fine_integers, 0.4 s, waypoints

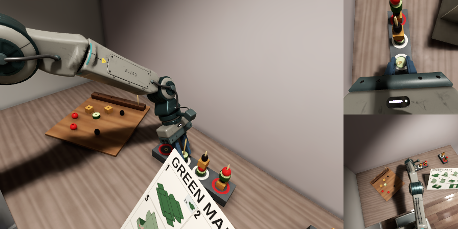R 723 -246 65, 4 -50 -87, -100 -8 0, 27. Base. Camera 363 -480 547, 61 51 -61, 68 -72 8
72276,-24640,6547,20110,-18605,5412,2717,0,0,0

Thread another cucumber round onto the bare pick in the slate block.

72276,-24640,4747,20135,-18617,5377,2409,1,0,5
